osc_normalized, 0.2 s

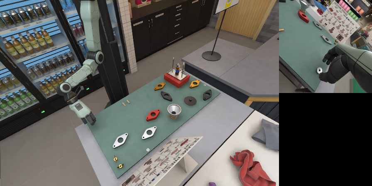R 541 -206 911, 1 -3 -100, 85 53 0, 43, tips 19 25 149, 31 87 150, 8 87 150, -13 48 79. Base. Camera 1157 56 1685, -68 12 -72, 27 96 -10

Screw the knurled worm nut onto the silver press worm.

[0.003, -0.005, -0.134, 0.000, 0.000, 0.000, 0.26, 0.000, 0.000, 0.000, 0.000, 0.000, 0.000, 0.000, 0.000, 0.000, 0.000, 0.000, 0.000, 0.000, 0.000, 0.000]
